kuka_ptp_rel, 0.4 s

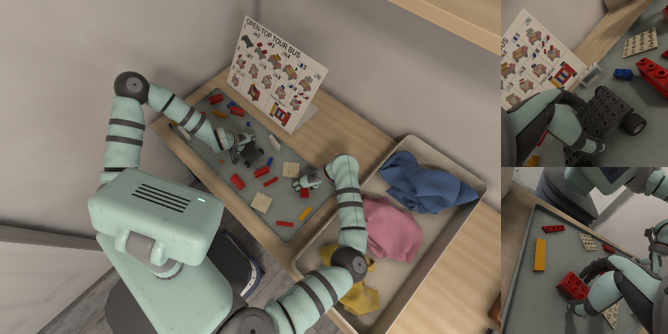R joints 83 34 -59 64 147 -113 -56, 538 -66 30, 0 0 -100, -75 66 0, 41, tips 12 12 104, 20 66 105, 5 66 105. L joints -57 146 52 122 58 -53 118, 497 215 36, 0 0 -100, -100 1 0, 58, tips 14 -2 105, 20 -73 105, 5 -73 105. Torso joints 154. Base. Camera 227 -146 897, 24 31 -92, 72 -69 -4

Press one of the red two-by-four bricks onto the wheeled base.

R: PTP_REL {A1 -0.59, A2 -0.43, A3 0.06, A4 -0.51, A5 -0.79, A6 0.34, A7 -0.72}
R: GRIP(41.6)
L: GRIP(43.6)
